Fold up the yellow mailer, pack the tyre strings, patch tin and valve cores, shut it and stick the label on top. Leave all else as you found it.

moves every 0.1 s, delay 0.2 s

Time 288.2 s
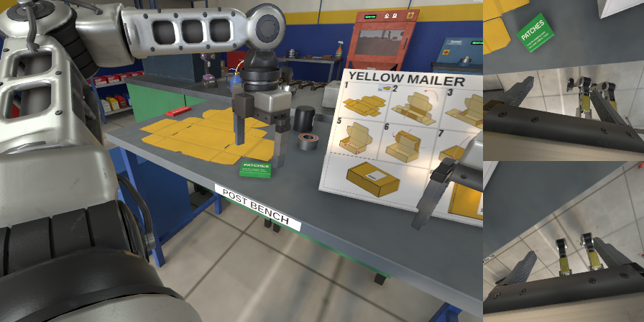C531 R567556290500600500560500420110e593511224 L508555349500600500560499420110e438505333 E554530

hold
R500498500 L500498500
R500494500e500494500 L500494500e500494500
R500488500e500488500 L500488500e500488500
R500483500e500482500 L500483500e500482500
R500478500e500479500 L500478500e500479500
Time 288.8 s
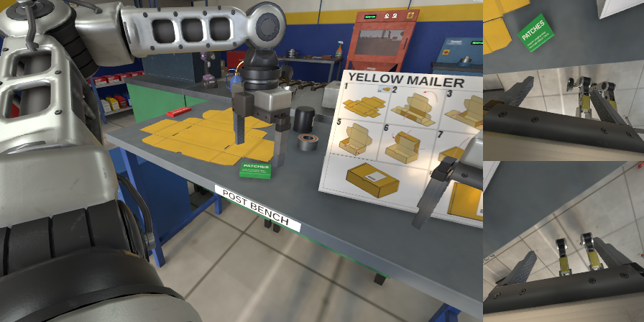C531 R567556290500600500560500420110e593511223 L508555349500600500560499420110e438506333 E554530

R500473500e499476500 L500473500e500476499
R500474500e499477500 L500474500e501477499
R500479500e500480500 L500479500e500479500
R500480500e500480500 L500480500e500479500
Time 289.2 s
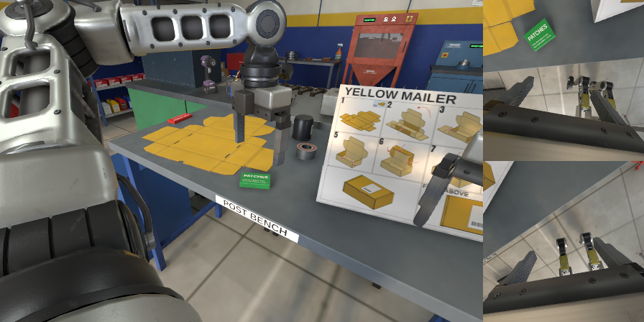C531 R567554290500600500560500420110e593511224 L508554349501600500560499420110e438506333 E554530

R500481500e500480500 L500481500e500480500
R500481500e500480500 L500481500e500481500
R500481500e500480500 L500481500e500481500
R500481500e500480500 L500481500e500480500
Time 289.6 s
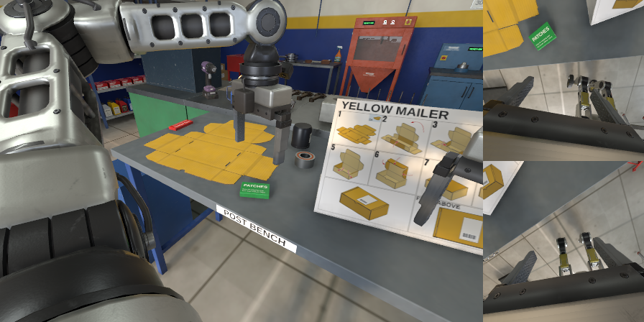C531 R567554290500600500560500420110e593511224 L508553350500600500560499420110e438505333 E554530

R500480500e500480500 L500480500e500480500
R500481500e501481500 L500481500e500480500
R500479500e500480500 L500479500e500480500
R500480500e500480500 L500480500e500480500
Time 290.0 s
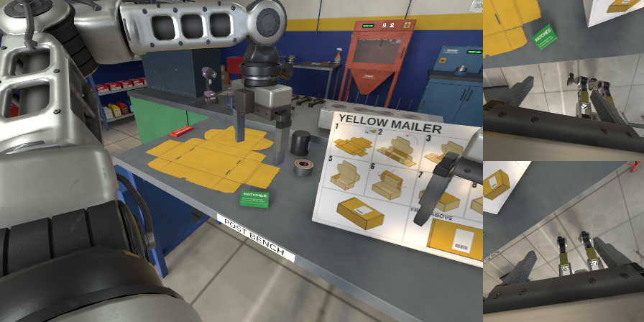C531 R567554290500600500560500420110e593511223 L508553349500600500560499420110e438505333 E554530

R500481500e500480500 L500481500e500480500
R500481500e500480500 L500481500e500480500
R500480500e500480500 L500480500e500480500
R500480500e500480500 L500480500e500480500
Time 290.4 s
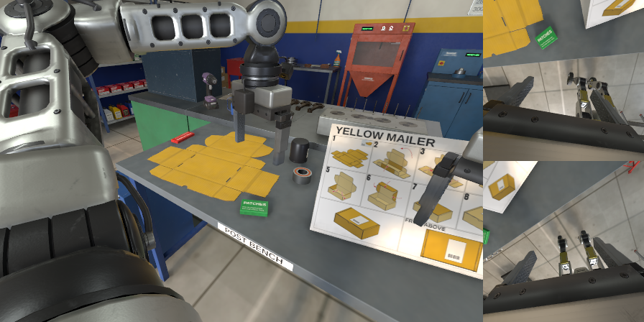C531 R567555290500600500560500420110e593511224 L508554349500600500560499420110e438505333 E554530

R500484500e501482500 L500483500e499482501
R500489500e502486500 L500489500e499485502
R500495500e501492500 L500495500
hold
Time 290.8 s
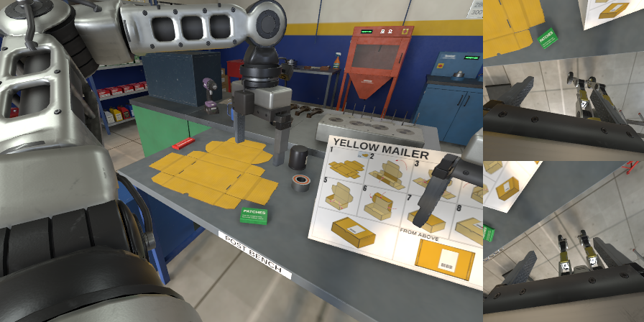C531 R567555290500600500560500420110e593511224 L508554349500600500560499420110e438505333 E554530

hold
hold
hold
hold
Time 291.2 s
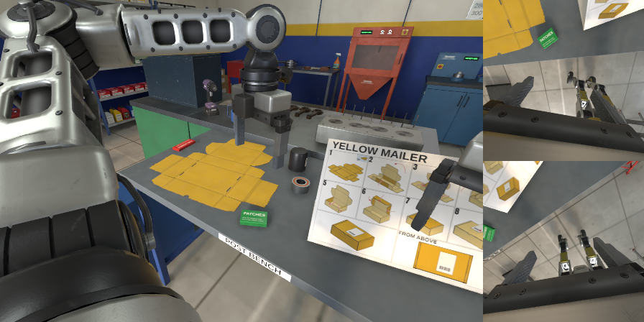C531 R567556290500600500560500420110e593511224 L508555349500600500560499420110e438505333 E554530

hold
R497500501501501502500
R493500502502503505500 L500500500
R490500503503505508500e503501496
R486499504504508511500e503499495
R482497506504510513500e504501494
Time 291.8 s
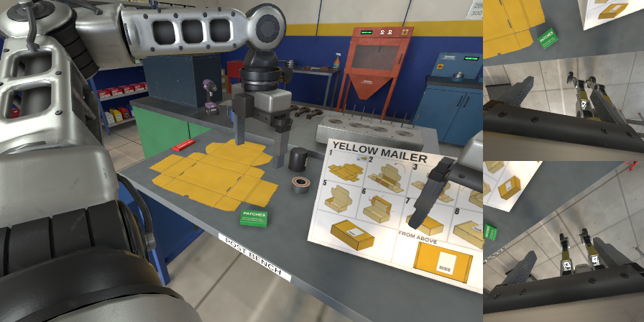C531 R566556291497600502558503419110e594511223 L508555349500600500560499420110e438505333 E554530

R478495507504512516500e504501494
R475492508505514520500e506502492
R473488509505516523500e507503490
R472483510504519526500e508504489
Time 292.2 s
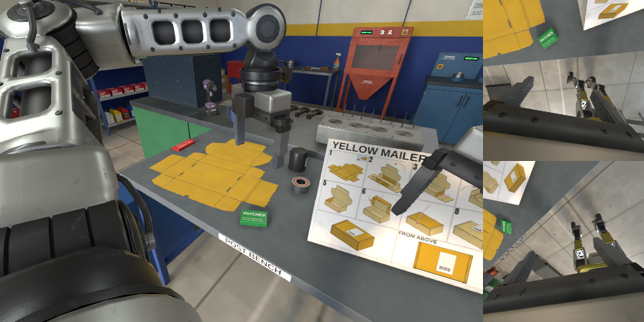C531 R558555293478597509544518412110e595511221 L508555349500600500560499420110e438505333 E554530

R472477512502522530500e508504488
R474470514500524533500e508504487
R479464515498526536500e508505486
R485458516496527539500e509506484
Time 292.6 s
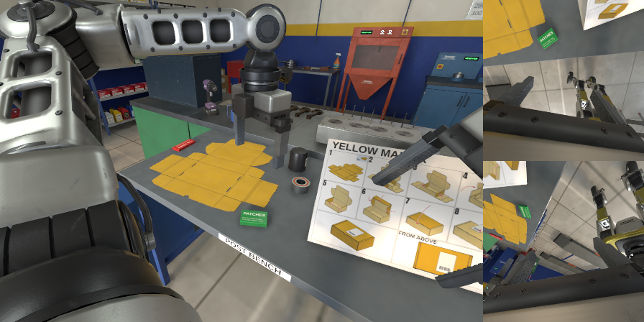C531 R546548297448582524508533406110e598513216 L508555349500600500560499420110e438505333 E554530

R494453518494528542500e509506484
R504450519492529545500e509507483
R515450520489530548500e508507482
R528452520486530550500e508507481
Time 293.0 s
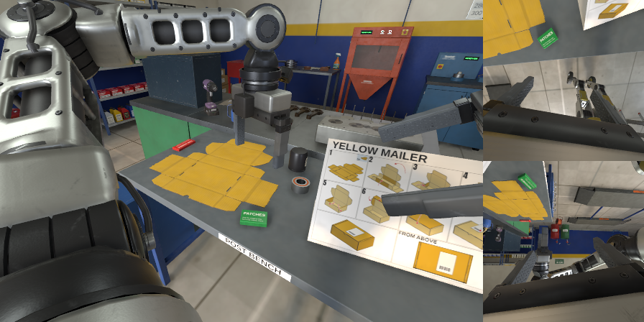C531 R540531304425547547455516412110e602515210 L508555349500600500560499420110e438505333 E554530

R541456519485530553500e508508480
R552464516484530555500e507508480
R562476512483529556500e506507480
R570488508483528558500
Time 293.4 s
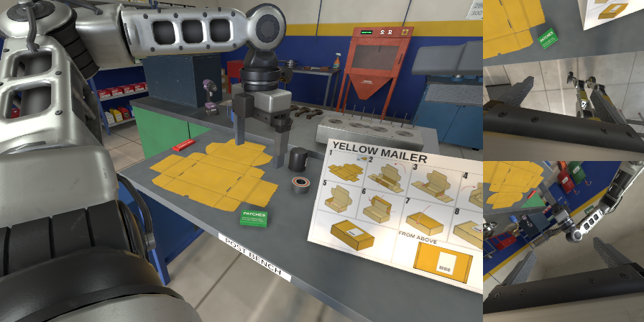C531 R551510313434505575432455443110e605517202 L508555349500600500560499420110e438505333 E554530

R575503503483529558500
R576517495483529558500
R572531487483529557500
R566543479483529556500
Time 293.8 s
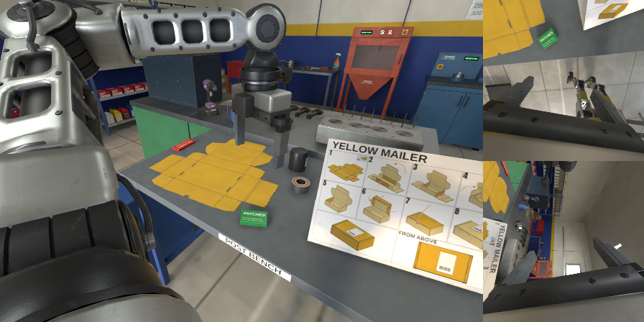C531 R580505316477489597480403484110e608520193 L508555349500600500560499420110e438505333 E554530

R558553472484530554500
R547560464484530552500e501506480
R536563457483530549500
R524563451483531545500
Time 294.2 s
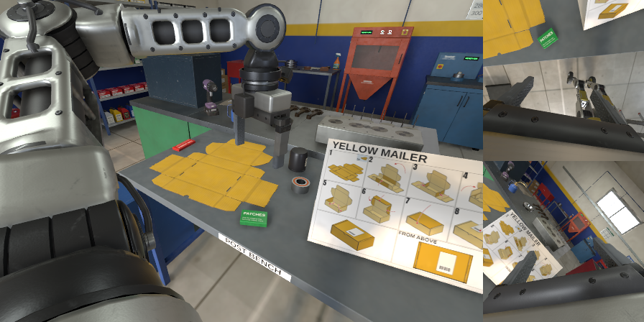C531 R608522308521513597557418499110e609524184 L508555349500600500560499420110e438505333 E554530

R512562447482530541500
R503557444482529537500
R494551443481527533500
R487544443481525530500
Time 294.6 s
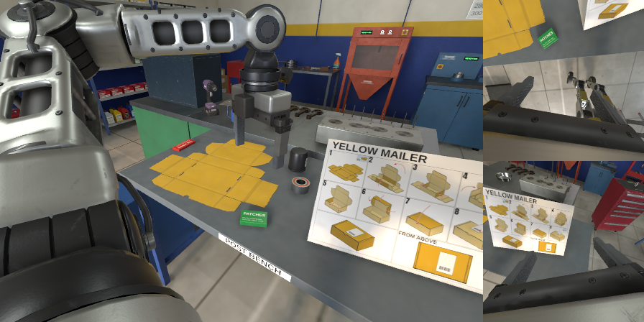C531 R619549288536556574593469478110e609527176 L508556349500600500560499420110e438505333 E554530

R483536445481524526500
R481529448482521522500
R480523452482518519500
R480517457483516517500
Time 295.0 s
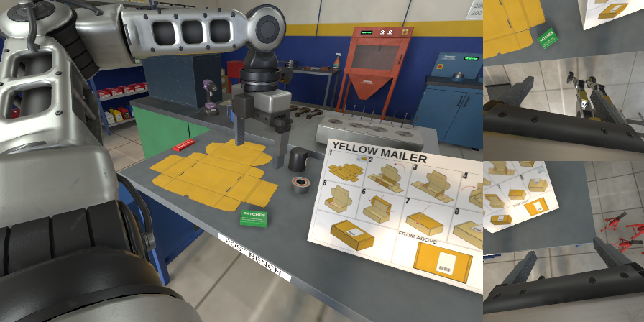C531 R615568263526587542585500447110e608529169 L508556349500600500560499420110e438505333 E554530

R482512462485514514500
R485508468487511510500
R487505474489508508500
R489503480492506506500
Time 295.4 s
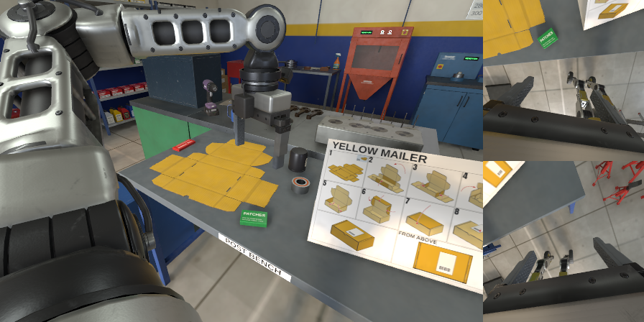C531 R606576244509599514568504427110e607530165 L508556349500600500560499420110e438505333 E554530

R493502486494505504500
R496501492
R499500498499501501500
hold
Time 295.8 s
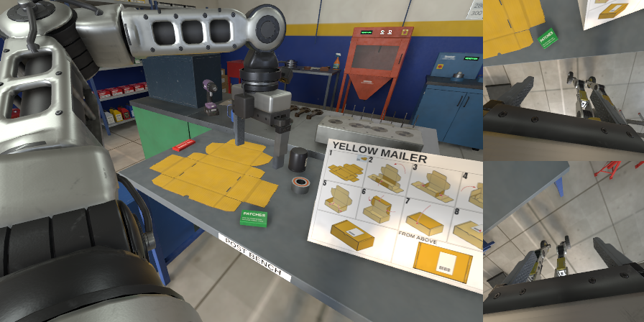C531 R602578235501600501560500420110e607530163 L508556349500600500560499420110e438505333 E554530

hold
R500500500
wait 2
L498501501500499500500
L496502502499497499500
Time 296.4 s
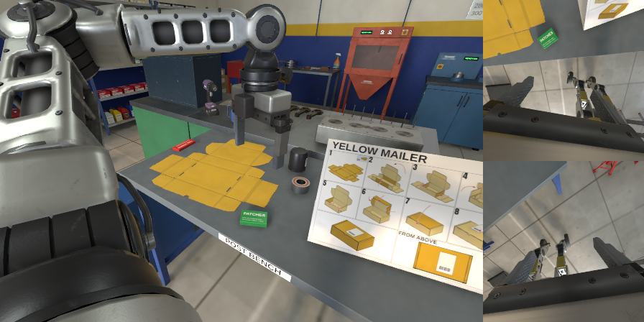C531 R601578234500600500559500419110e607530162 L508556349500600500560499420110e438505333 E554530

L494503503499496498500e491506498
L492504504499495498500e491507498
L491505503498494498500e489509498
L490507503497494498500e489512499
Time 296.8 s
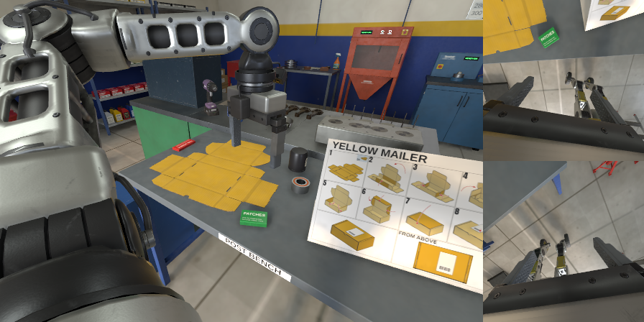C531 R601578234500600500559500419110e607530162 L506556350502600499563498423110e436507333 E554530

L490509503497493498500e488516500
L490512502497493497500e488518500
L492514501496493497500e488519500
L495515499495493497500e490522501
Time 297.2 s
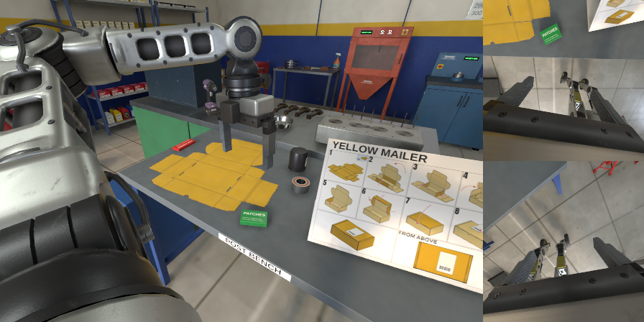C531 R601578234500600500559500419110e607530162 L502560352506600495571492430110e431512332 E554530

L498516497494493497500
L501518495494494496500e495526503
L505518493494496496500e499527505
L510518490494498497500e502529507
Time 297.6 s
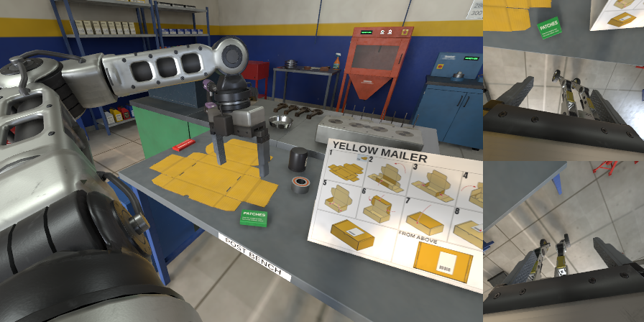C531 R601578234500600500559500419110e607530162 L500566351512599488577483438110e427521333 E554530

L514518487494499498500e507528509
L518517485494500498500
Re499500500 L521515484495501498500e514523510
Re499500500 L523513482496503499500e518520510
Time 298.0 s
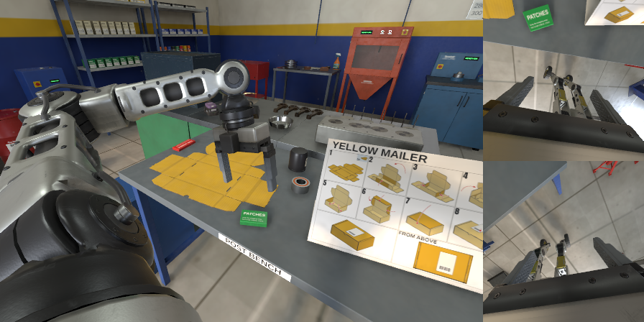C531 R601578234500600500559500419110e607530162 L505574346517596480577474442110e428533335 E554530

L525509481497504499500e522515512
L526507480498505500500e524512512
L526505480500506501500e527508512
L525503481502507501500e528504511
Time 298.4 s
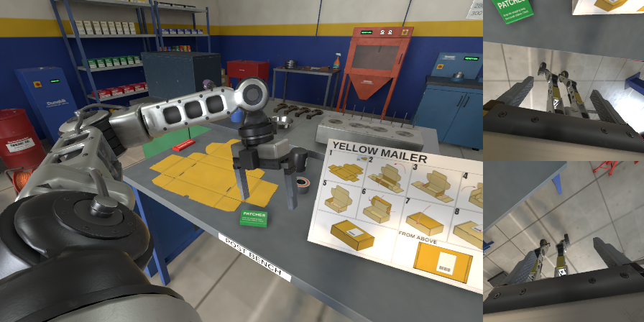C531 R601578234500600500559500419110e607530162 L516579338517595473574470440110e435542340 E554530

L523502482503507502500e528500510
L520500483504506502500e527495509
L518499484506506502500e527492507
L516498487507506503500e527491506
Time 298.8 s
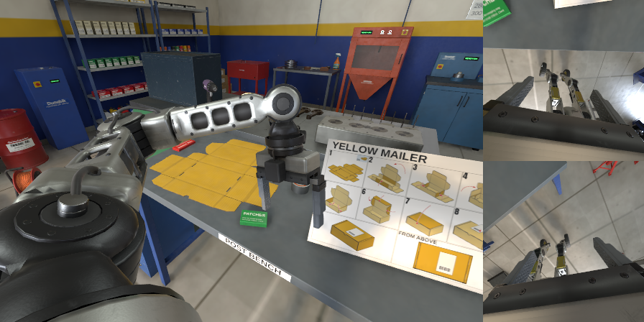C531 R601578234500600500559500419110e607530162 L526581330512596475569474432110e447544345 E554530

L514498489507505503500e524487505
L511498491507504503500e521487504
Re500502500 L509496493507504502500e518486502
L507497495507504502500e515486501
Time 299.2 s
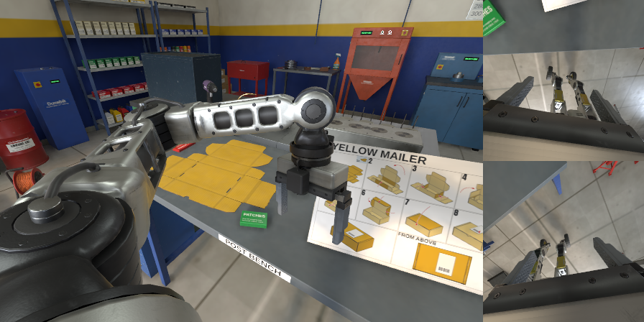C531 R601579234500600500559500419110e607530162 L533581325506599484564484425110e459541348 E554530

L506497497507503502500e515485500
L504497498506502502500e511489500
L503497499505501502500e508490500
L502498499504501501500
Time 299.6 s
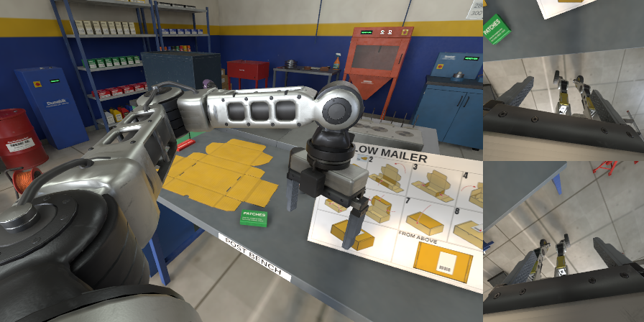C531 R601577234500600500559500419110e607530162 L536578323502600495560495420110e466534348 E554530

L502499500
L501500500501500500500
hold
hold
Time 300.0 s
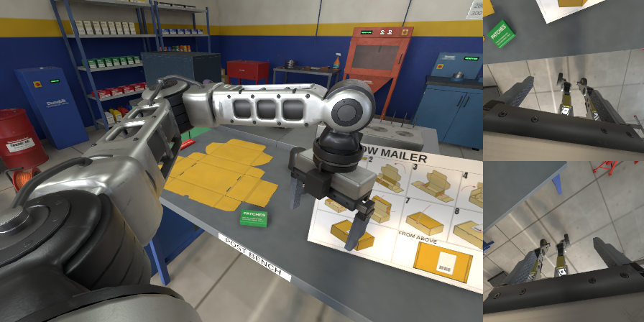C531 R601578234500600500559500419110e607530163 L536578323500600500559499420110e469531348 E554530

hold
B500500503
B500500508
B500500515
B500500522
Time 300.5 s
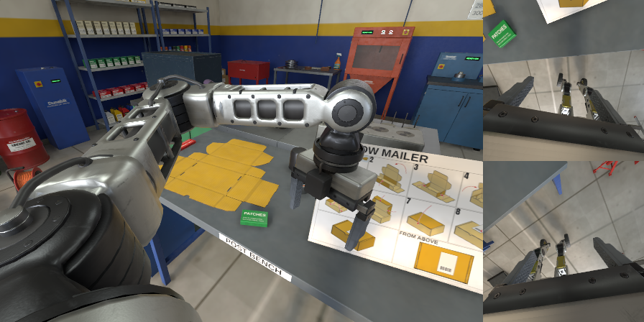C531 R601578234500600500559500419110e606530162 L536578323500600500560500420110e469531348 E554530

B500500529
L499500500 B500500535
R500500501 B500500541
B500500547
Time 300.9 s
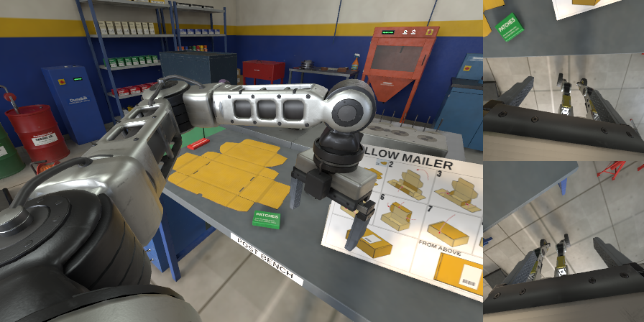C531 R601578234500600500559500419110e606530161 L536578323500600500560500420110e470531349 E554530

R500500501500499500500 L500500501 B500500553
B500500558
B500500563
L499500500 B500500568
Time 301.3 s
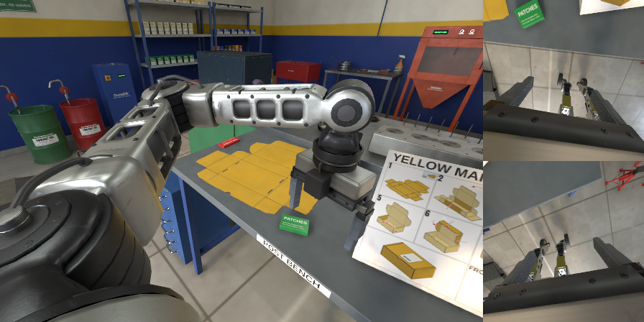C531 R602578235500600500560500420110e605530160 L536578323500600500560500420110e471531349 E554530

B500500572
B500500575
B500500578
B500500581
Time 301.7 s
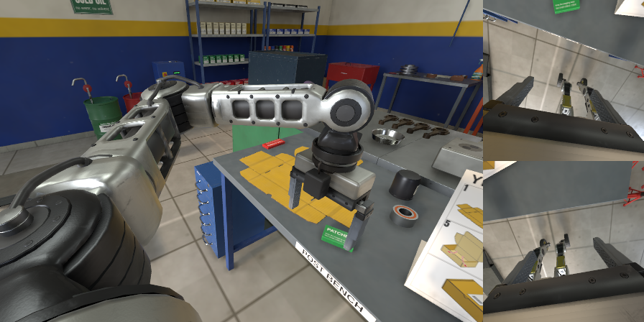C531 R602578235500600500560500420110e605530160 L536578323500600500560500420110e472531349 E554530

B500500583
B500500584
B500500585
B500500586
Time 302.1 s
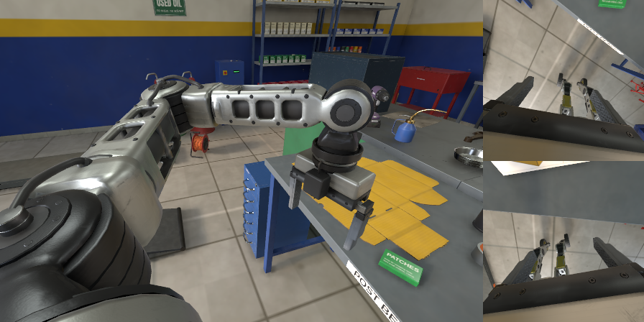C531 R602578235500600500560500420110e605530159 L536578323500600500560500420110e472531349 E554530

B500500586
B500500585
B500500583
B500500581
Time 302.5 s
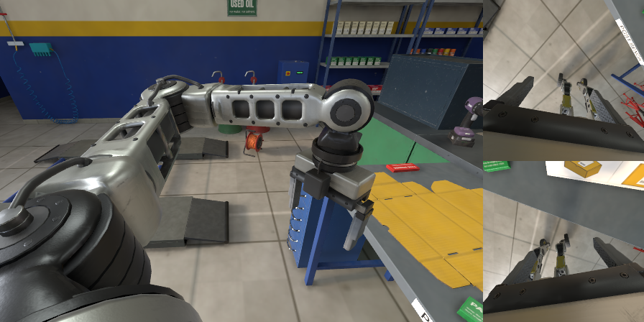C531 R602578235500600500560500420110e605530159 L536578323501600500560500420110e472531349 E554530

B500500579
B500500577
B500500573
B500500569
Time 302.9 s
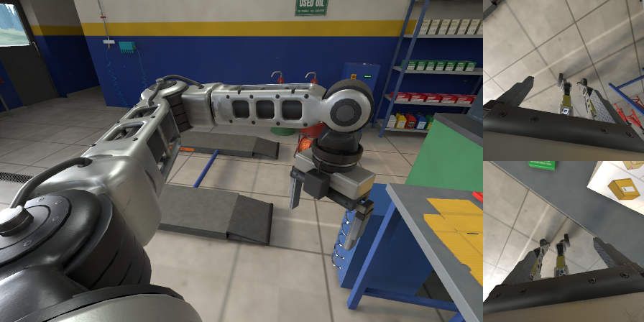C531 R602578235500600500560500420110e605530160 L536578323501600500560500420110e472531349 E554530

B500500565
B500500560
B500500554
B500500549
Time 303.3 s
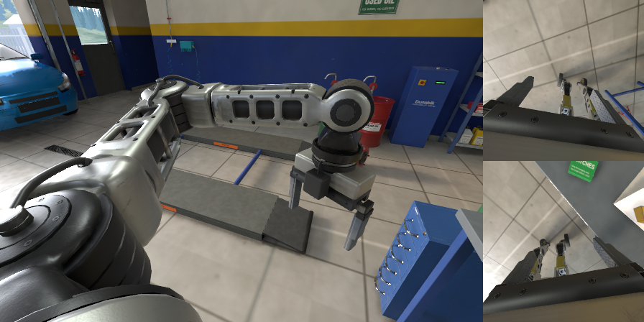C531 R602578235500600500560500420110e605530160 L536578323501600500560500420110e471531349 E554530

B500500543
L501500500 B500500537
B500500531
R500500499 B500500524
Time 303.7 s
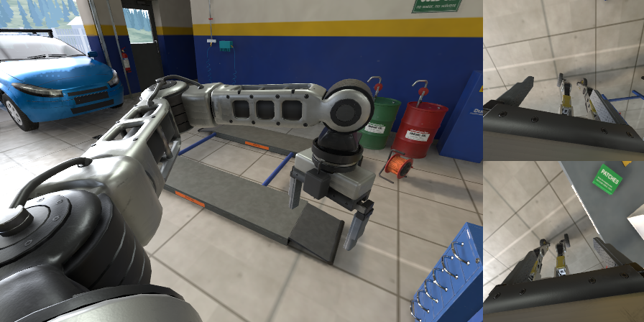C531 R602578235500600500560500420110e606530161 L536578323501600500560500420110e470531349 E554530

B500500517
R500500499500501500500 L501500499 B500500511
hold
B505500500
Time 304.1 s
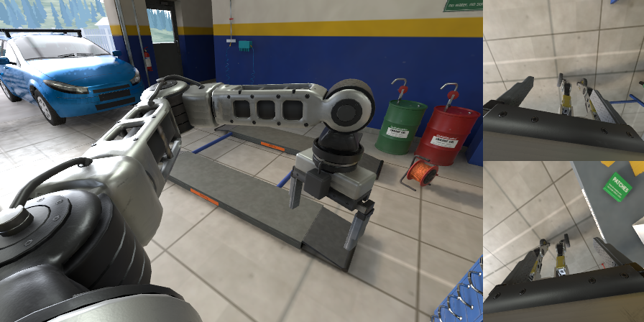C531 R601578234500600500560500420110e606530162 L536578323500600500560500420110e469531348 E554530

B512500499
B521500500
B529500501
B536500500
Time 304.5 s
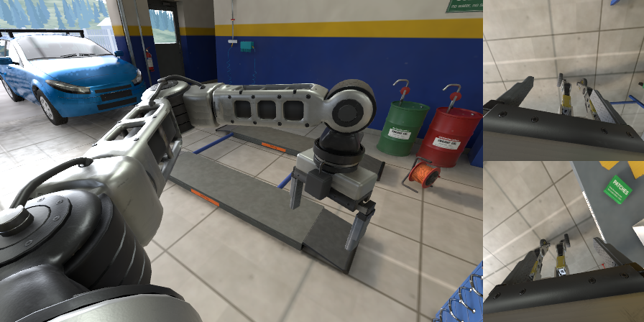C531 R602577234500600500559500419110e606530162 L536577323501600500560500420110e468531348 E554530

B543500500
B550500500
B556500501
B560500500
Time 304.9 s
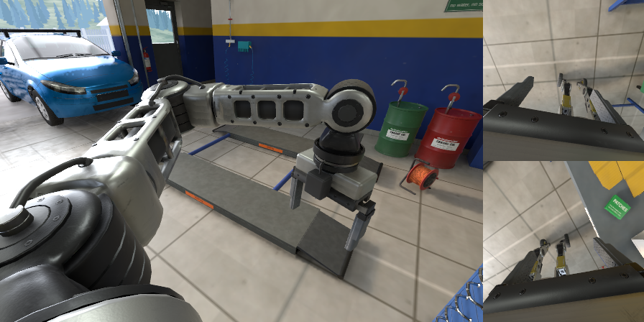C531 R602577234500600500559500419110e605530161 L536577323501600500560500420110e467531347 E554530

B564500500
B568500500
B570500501
B571500501
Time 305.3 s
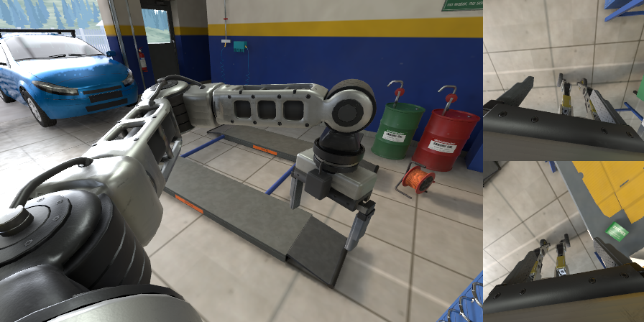C531 R602578234500600500559500419110e604530160 L536577323500600500560500420110e466531346 E554530

B572500500
B571500500
B570500500
B567500501
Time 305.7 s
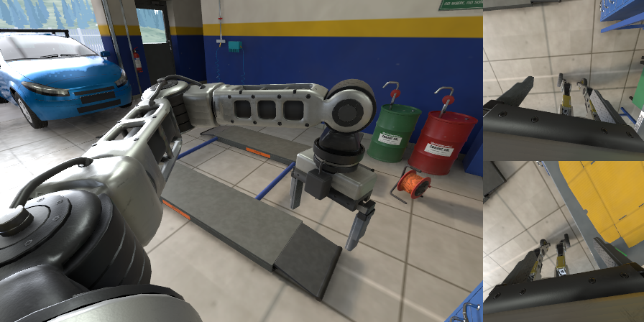C531 R602578234500600500559500419110e604530160 L536578323500600500560500420110e466531346 E554530

B564500500
B560500500
B555500500
B549500501
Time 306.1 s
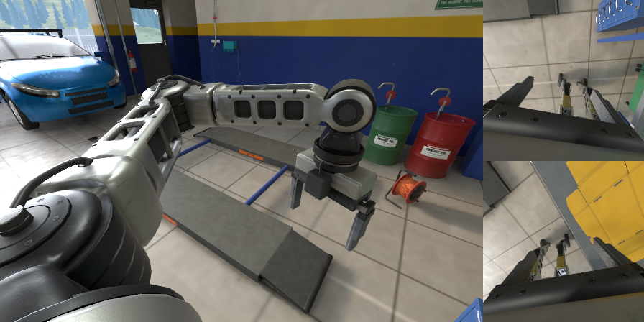C531 R601578234500600500559500419110e604530161 L536578323500600500560500420110e466531346 E554530

B542500500
B535500500
B528500500
B520500500
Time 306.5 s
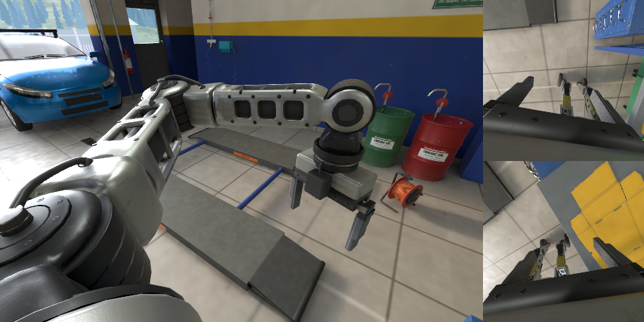C531 R601578234500600500559500419110e605530161 L536578323500600500560500420110e467531347 E554530

B511500500
B504500499
B500500495
B500500487
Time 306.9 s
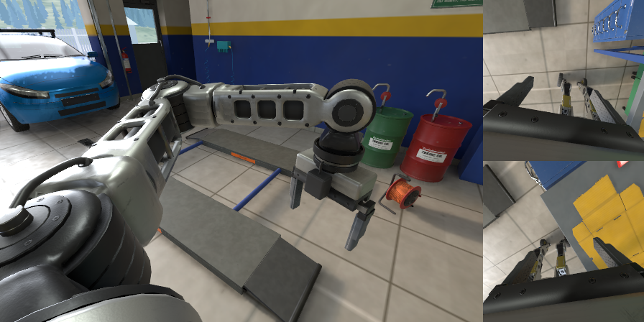C531 R601578234500600500559500419110e606530162 L536578323500600500560500420110e468531348 E554530

B500500477
R501500499 B500500468
B500500461
B500500454
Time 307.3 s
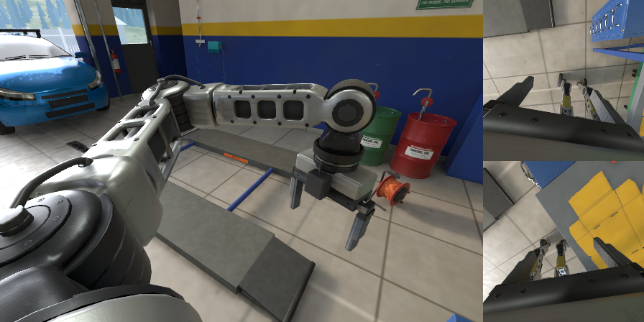C531 R601578234500600500559500419110e607530164 L536578323500600500560500420110e467531348 E554530

L501500500500501500500 B500500446
B501500439
R500500499 B501500434
B500500429
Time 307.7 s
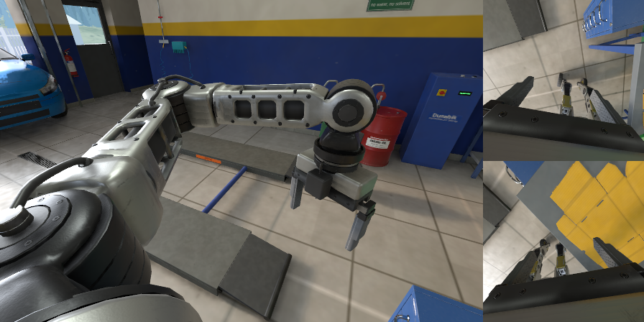C531 R602577234500600500559500419110e608530165 L537578323500600500559500419110e466531348 E554530

B499500424
L500500499 B500500421
B500500419
B500500417
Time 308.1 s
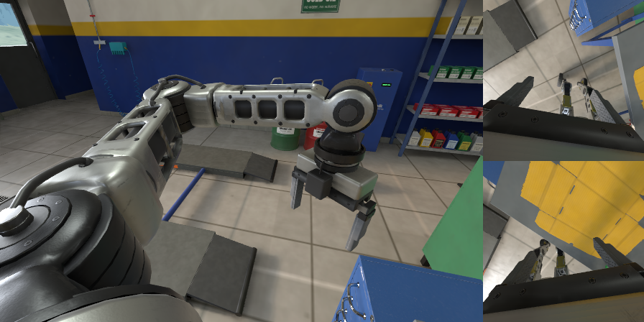C531 R602577234500600500559500419110e608530166 L537578323500600500559500419110e465531348 E554530

B500500416
B500500417
B500500418
B500500420
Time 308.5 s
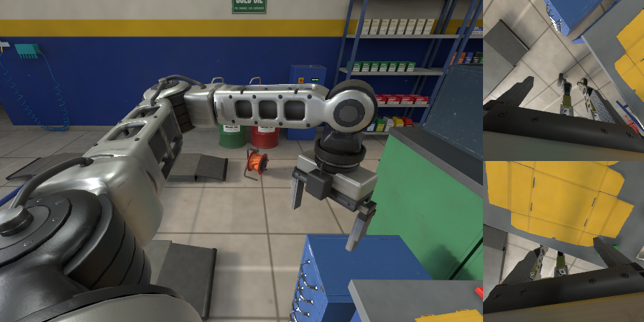C531 R602577234500600500559500419110e608530166 L537578323500600500559500419110e465531348 E554530

B500500423
B500500428
B500500433
B500500438
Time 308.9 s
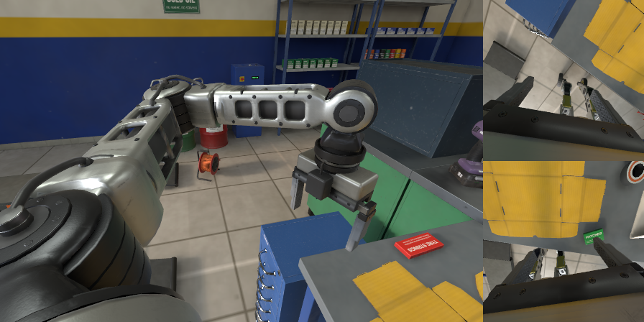C531 R602577234500600500559500419110e608530165 L537578323500600500559500419110e466531348 E554530

B500500444
B500500450
B500500458
L499500500 B500500466
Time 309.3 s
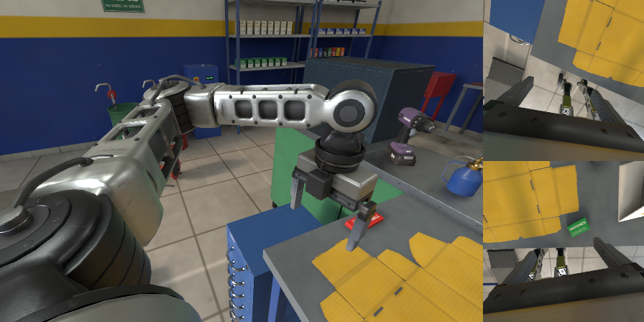C531 R602578234500600500559500419110e608530164 L537578323500600500559500419110e467531348 E554530

R500500501 B500500475
B500500483
R499500501 L499500501500499500500 B500500492
hold
